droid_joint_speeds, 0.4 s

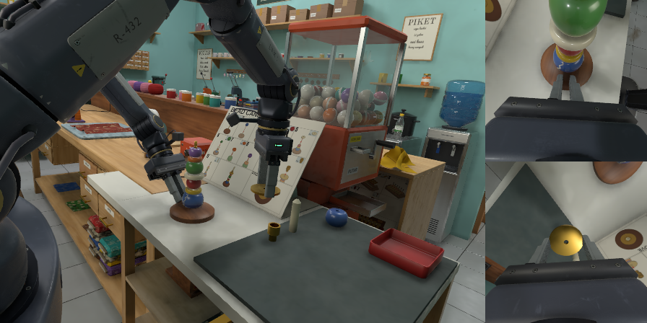R joints -19 50 -12 70 -11 64 48, 576 -114 135, 0 0 -100, 52 85 0, 63. L joints 21 48 12 99 23 32 -111, 506 130 34, 14 -64 -76, -98 -21 0, 13. Torso joints 559. Base. Camera 103 -543 355, 66 71 -26, 75 -66 9

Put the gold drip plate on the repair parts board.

[0.26, 0.12, -0.16, -0.10, 0.14, -0.12, 0.30, 0.44, 0.00, 0.00, 0.00, 0.00, 0.00, 0.00, 0.00, 0.88, 0.000, 0.000, 0.000, 0.000]
